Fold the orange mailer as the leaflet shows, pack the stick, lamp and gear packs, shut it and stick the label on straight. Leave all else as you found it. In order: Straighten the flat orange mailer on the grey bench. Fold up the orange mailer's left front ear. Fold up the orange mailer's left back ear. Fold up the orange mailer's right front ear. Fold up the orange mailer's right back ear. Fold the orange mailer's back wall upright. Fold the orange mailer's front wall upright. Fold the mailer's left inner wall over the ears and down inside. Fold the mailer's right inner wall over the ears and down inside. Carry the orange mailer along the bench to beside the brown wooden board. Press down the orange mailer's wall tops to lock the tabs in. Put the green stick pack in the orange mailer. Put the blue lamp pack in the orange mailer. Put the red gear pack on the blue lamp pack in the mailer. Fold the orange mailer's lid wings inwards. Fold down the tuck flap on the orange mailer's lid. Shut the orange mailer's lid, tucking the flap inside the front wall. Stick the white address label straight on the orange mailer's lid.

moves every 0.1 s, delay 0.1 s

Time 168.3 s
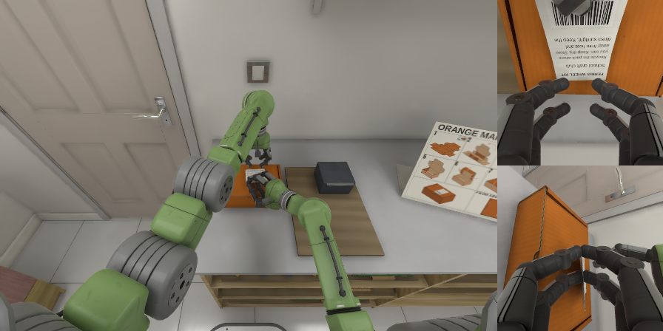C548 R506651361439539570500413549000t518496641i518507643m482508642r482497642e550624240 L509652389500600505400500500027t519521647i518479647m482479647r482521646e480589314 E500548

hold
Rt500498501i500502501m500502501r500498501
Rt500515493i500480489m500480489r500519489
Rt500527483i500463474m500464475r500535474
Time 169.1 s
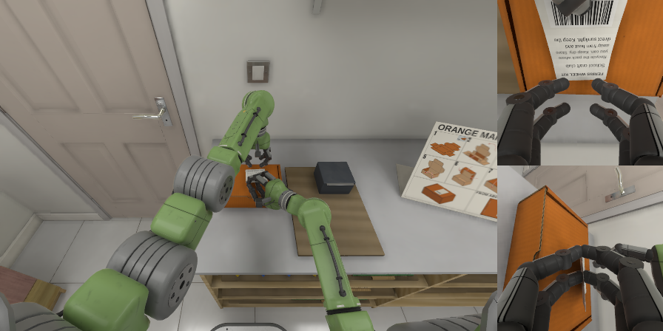C548 R506651361439539570500413549000t518497641i518507643m482508642r482498641e550624240 L509652389500600505400500500027t519521647i518479647m482479647r482521646e480589314 E500548

Rt500499500i500498500m500498499r500502499
Rt500494503i500506504m500505503r500495503
Ri500506503
Rt500501499i500498499m500498499r500501499
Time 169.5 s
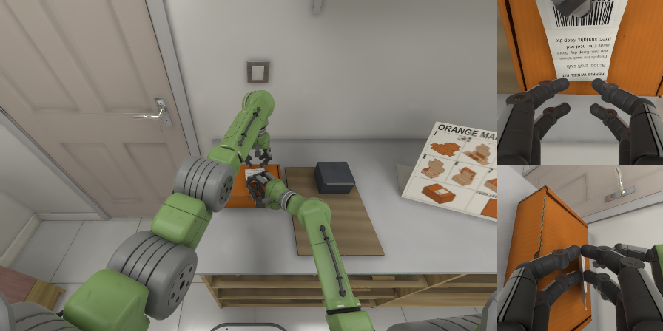C548 R506651361439539570500413549001t518492643i518510645m482511644r482495643e550624240 L509652389500600505400500500027t519521647i518479647m482479647r482521646e480589314 E500548

Rt500517491i500476486m500477487r500522486
Rt500528482i500462471m500462472r500536471
hold
Rt500517489i500474482m500473482r500526482
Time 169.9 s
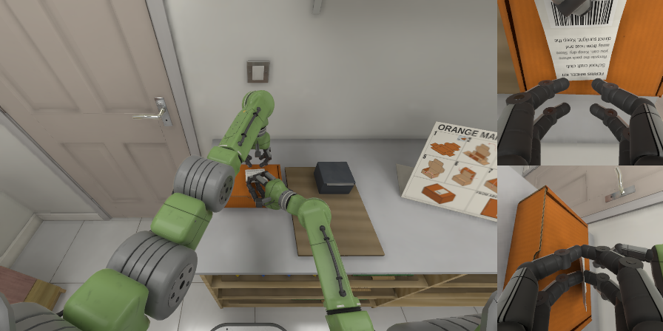C548 R506651361439539570500413549000t518497641i518506643m482508642r482498641e550624240 L509652389500600505400500500027t519521647i518479647m482479647r482521646e480589314 E500548

Rt500511493i500482489m500481489r500518489
Rt500504498i500491496m500490496r500509496
Rt500497501i500500501m500500501r500500501
Rt500494502i500505503m500505502r500494503
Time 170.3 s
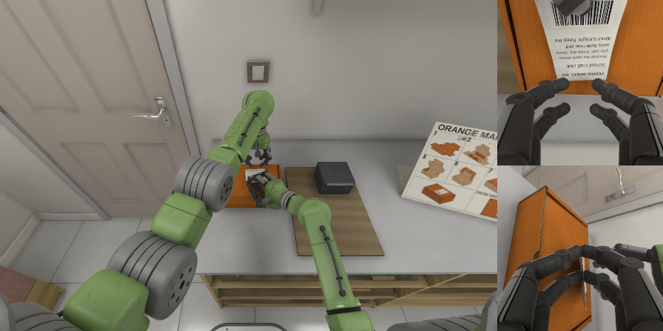C548 R506651361439539570500413549000t518496642i518507643m482509643r482497642e550624240 L509652389500600505400500500027t519521647i518479647m482479647r482521646e480589314 E500548

hold
R498500499500501500500t500507498i500491496m500492496r500507496 L499502497
R496500499500503499500t500521489i500471481m500473483r500527482 L499505496
R495499499500504498500t500530480i500460467m500461470r500538468e501502498 L498507496
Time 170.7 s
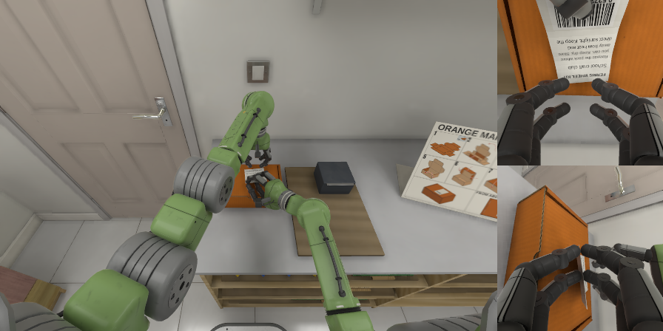C548 R505651361441539571501413549000t518496642i518507644m482508642r482497642e550623240 L508654388500600505400500500027t519521647i518479647m482479647r482521646e480590313 E500548

R495498499500504497500t500523485i500467475m500467477r500532475 L498507496
R496499499t500518489i500473482m500472483r500528482 L499508497
Rt500525483i500463471m500463473r500536472 L499507498
Rr500537472 L499505498
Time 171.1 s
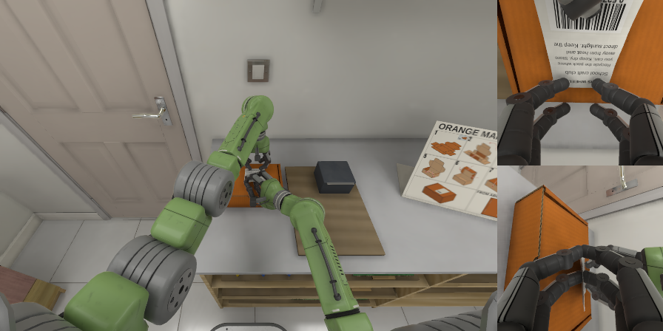C548 R504650361445541573500413549000t518498641i518506643m482508642r482498641e550623239 L508656388500600505400500501027t519521647i518479647m482479647r482521646e479591313 E500548

Rt500526483i500461470m500462473r500537471
Rm500461473r500537471 L500500499
Rt500526483i500459469r500538471
Rt500526482i500458468m500460471r500538470
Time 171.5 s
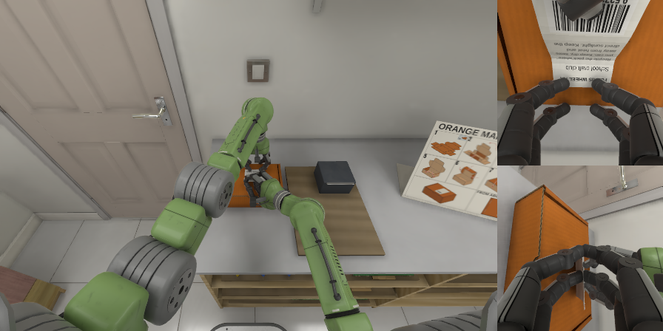C548 R504650361445541573500413549000t518499642i518508645m482508643r482498643e550623239 L508657387500600505400500501026t519521647i518479647m482479647r482521646e479592313 E500548

Rt500526482r500539469
Rt500526482
Ri500457467r500539468 L499501498
Ri500458467r500538468 L499503498
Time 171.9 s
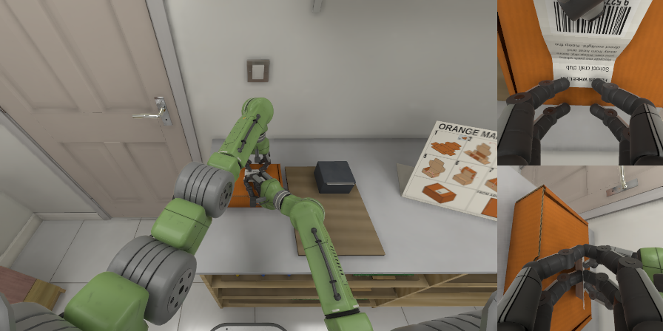C548 R504650361445541573500413549000t518500643i518508645m482508644r482498643e550623239 L508657387500600505400500501026t519521647i518479647m482479647r482521646e479592312 E500548

Rt500521486i500464474m500466477r500532475 L499506499
Rt500514490i500472482m500474484r500525483 L499508499
Rt500508495i500481490m500483491r500516490 L498509498
Rt500501498i500490495m500493496r500507496 Lt499500500
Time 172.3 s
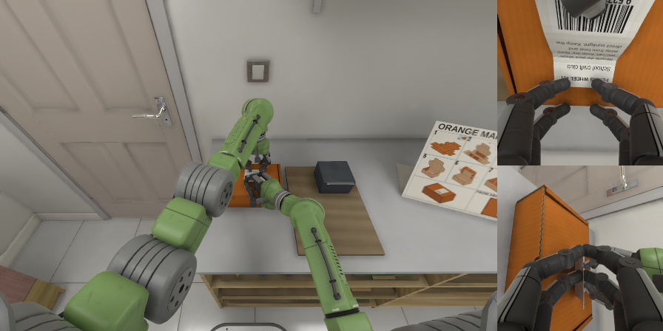C548 R504650362444541573500413549000t518499643i518508645m482508644r482498644e550623240 L508658388500600505400500501025t519521647i518480646m482479647r482521646e480592313 E500548

Rt500496501i500501500m500502500r500498500
Rt500496501m500502501r500498501
Li500498501
Rt500504498i500492497m500493497r500507497
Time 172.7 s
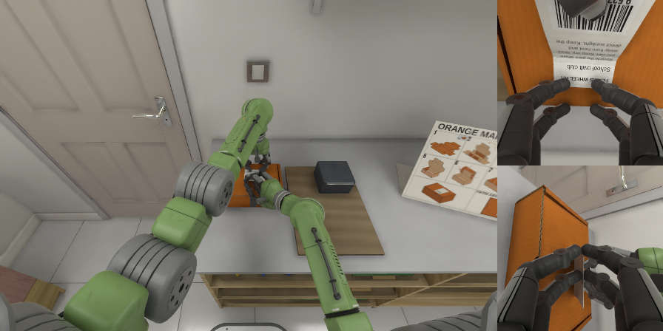C548 R504650362444540573500413549000t518494644i518509645m482510645r482495644e550623240 L508658388500600505400500500025t518521646i518480646m482479647r482521646e479592314 E500548

Rt500518490i500474485m500475485r500524484
Rt500528480i500462469m500463470r500537468
Rt500525482i500464471r500536469
Rt500515489i500475482m500475483r500525481 L499508498
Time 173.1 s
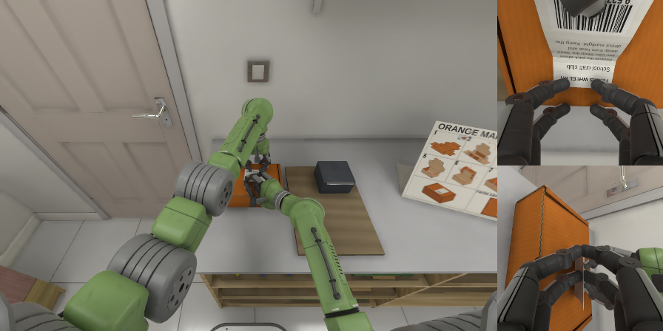C548 R504650362444541573500413549000t518497642i518506644m482507642r482497643e550623240 L508658388500600505400500500025t518520646i518479646m482479647r482521646e480592314 E500548

Rt500495499i500498497m500498497r500500497 Lt500501501
Rt500480503i500516503m500515503r500481503 Li500498502
Rt500480504i500518505m500519505r500478505
Rt500487503i500515504m500516505r500480505
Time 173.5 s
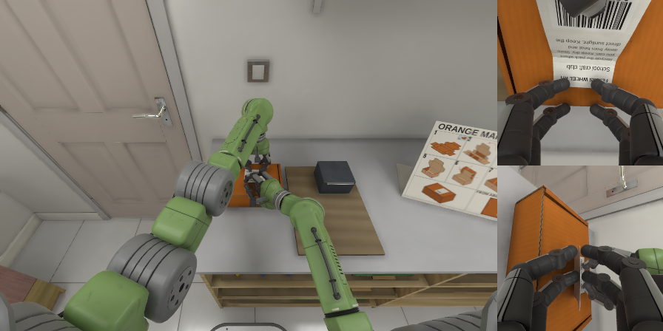C548 R504650362444540573500413549021t518481645i518517646m482518645r482484644e550623240 L508658388500600505400500500025t518521646i518480646m482479647r482521646e480592314 E500548

Rt500497501i500505501m500505502 Li500497502
Rt500501501i500499500m500499500r500495502
Rt500502501m500497500r500500502 Li500496502
Ri500498500r500503501
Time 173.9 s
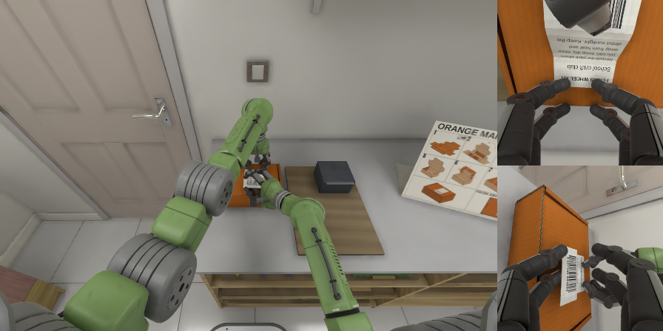C548 R504650362445541573500413549027t518478646i518521647m482522647r482474648e550623240 L508658388500600505400500500025t518521647i518480646m482479647r482521646e479592314 E500548

Rt500502500m500498500r500505500 Lt500501501
Ri500499500m500498500r500505500 Li500495502
Ri500499500r500505500
Rt500501500i500499500r500504500
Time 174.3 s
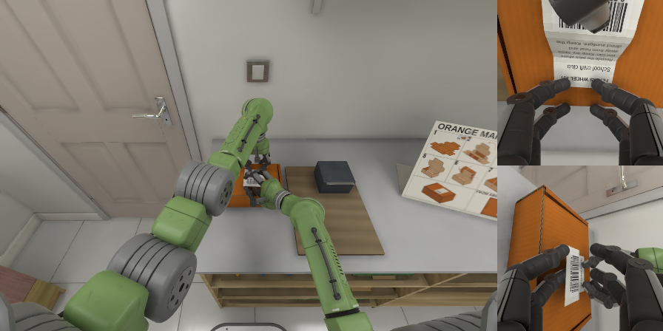C548 R504650362445541573500413549025t518480646i518520647m482520647r482480648e550623240 L508658388500600505400500501025t518521647i518480646m482479647r482521646e479592314 E500548

Rm500499500
Ri500499500r500501500 Li500495502
Rt500501501m500499500
Rt500501500r500500499
